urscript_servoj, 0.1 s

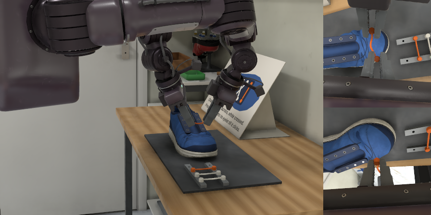R joints 97 22 -110 70 -65 37 -5, 543 -52 130, -22 39 -89, -55 -81 -22, 10. L joints 96 13 -103 105 -71 -26 -37, 492 -34 130, 48 -10 -87, -55 -81 -21, 10. Torso joints 723. Base. Camera -234 -967 474, 54 80 -25, 83 -56 1
servoj([1.6997, 0.3771, -1.9178, 1.2193, -1.1418, 0.6460, -0.0921]) # right
rq_move(232) # right
servoj([1.6798, 0.2241, -1.8032, 1.8244, -1.2426, -0.4609, -0.6490]) # left
rq_move(232) # left
set_torso([0.723])
set_base([0.000, 0.000, 0.0000])

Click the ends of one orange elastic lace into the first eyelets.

servoj([1.6779, 0.3344, -1.8947, 1.1488, -1.0765, 0.6822, -0.1447]) # right
rq_move(255) # right
servoj([1.7835, 0.1855, -1.9028, 1.8005, -1.2658, -0.4174, -0.6001]) # left
rq_move(255) # left
set_torso([0.721])
set_base([0.000, 0.000, -0.0001])
